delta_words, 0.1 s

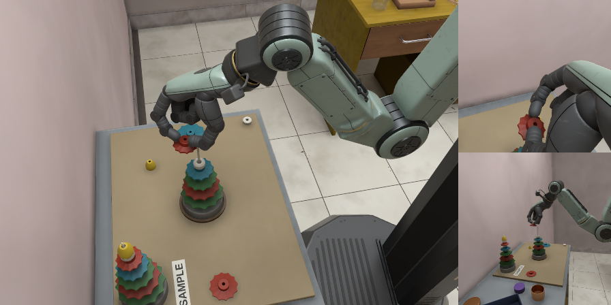R -77 543 450, -18 95 -26, -83 0 56, 5, tips 21 38 129, 30 70 131, 8 54 76, -14 52 67. Camera 782, 0 79 62, 100 0 0

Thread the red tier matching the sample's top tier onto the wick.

R right 18 away 13 tipright 1 close 5t503515493i498486491m500500500r500500500
